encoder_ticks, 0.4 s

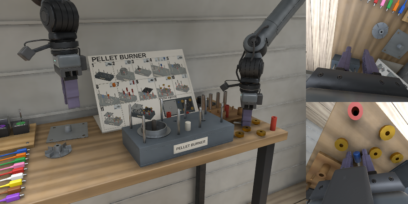R joints 56 57 -122 103 -32 -29 -103, 249 -324 14, 0 0 -100, -76 66 0, 28. L joints 81 62 -122 132 -61 -29 70, 258 278 190, 0 0 -100, 99 12 0, 32. Torso joints 664. Base. Camera -367 312 373, 88 -37 -31, -40 -92 -3
2686,2691,660,3219,1689,1717,873,28,2971,2757,659,3553,1356,1717,2849,32,664,0,0,2048

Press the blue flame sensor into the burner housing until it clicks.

2727,2724,677,3288,1623,1702,907,18,2971,2758,659,3553,1356,1718,2848,32,664,0,0,2048
